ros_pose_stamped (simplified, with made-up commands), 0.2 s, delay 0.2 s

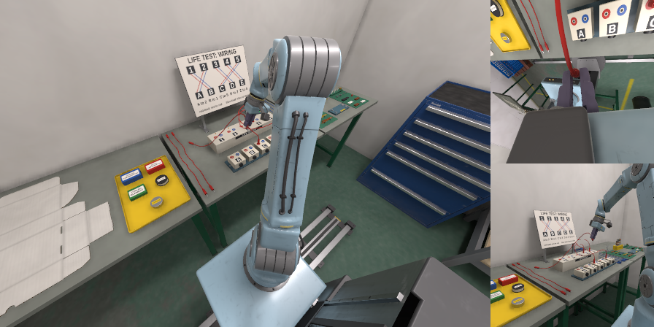R 468 -219 1101, 11 33 -94, 0 -94 -33, 11. Base. Camera 3 138 1497, 54 -40 -74, -60 -80 0
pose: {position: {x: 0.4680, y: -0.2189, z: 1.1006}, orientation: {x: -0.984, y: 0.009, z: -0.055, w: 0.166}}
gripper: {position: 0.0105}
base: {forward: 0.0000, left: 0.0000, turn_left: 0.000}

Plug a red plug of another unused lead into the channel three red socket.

pose: {position: {x: 0.5681, y: -0.2734, z: 1.1247}, orientation: {x: -0.967, y: 0.026, z: -0.238, w: 0.090}}
gripper: {position: 0.0000}
base: {forward: 0.0000, left: -0.0002, turn_left: 0.000}
